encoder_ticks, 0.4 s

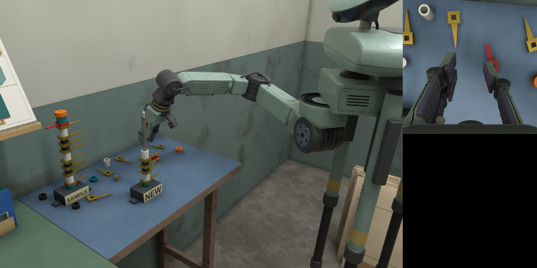R joints 66 97 -81 106 -102 87 -114, 783 -148 103, 36 -17 -92, -43 -90 0, 39. Torso joints 591. Base. Camera 481 966 608, 9 -92 -39, -99 -11 3
2801,3149,1131,3252,884,3041,747,39,591,0,0,2048

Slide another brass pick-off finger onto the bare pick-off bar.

2684,3118,1083,3040,829,2964,631,39,592,0,0,2048
